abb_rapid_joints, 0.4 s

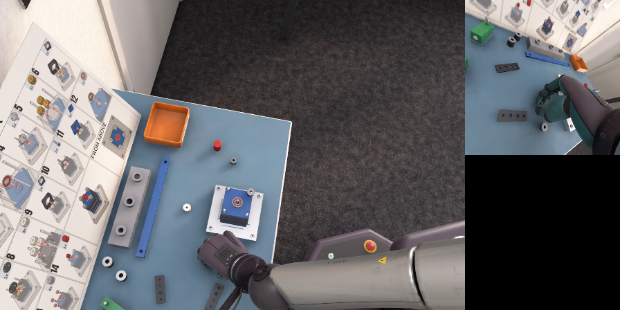R joints -7 28 -17 109 -47 29 92, 530 -142 20, 0 0 -100, 50 -87 0, 8, tips 15 35 124, 24 57 126, 7 57 126, -10 43 57, -22 41 52. Torso joints 610. Base. Camera 584 14 925, -15 -40 -91, -97 24 6
MoveAbsJ [-6.5,27.7,-16.9,108.7,-46.9,29.4,91.8], vmax, fine, tool0;
g_MoveTo 7.5;
Set_thumb [14.8,34.6,124.4];
Set_index [23.6,57.4,125.8];
Set_middle [6.6,56.9,125.7];
Set_ring [-9.7,42.6,57.4];
Set_little [-22.0,41.4,52.1];
Set_torso [609.5];
Set_base [0.0,0.0,0.0];

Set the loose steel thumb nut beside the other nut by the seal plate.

MoveAbsJ [-6.6,28.0,-17.1,108.8,-47.1,28.9,92.2], vmax, fine, tool0;
g_MoveTo 9.7;
Set_thumb [14.8,32.3,124.4];
Set_index [23.7,59.5,125.6];
Set_middle [6.7,59.0,125.7];
Set_ring [-9.8,42.8,56.8];
Set_little [-21.3,41.3,51.8];
Set_base [-0.1,0.1,0.0];
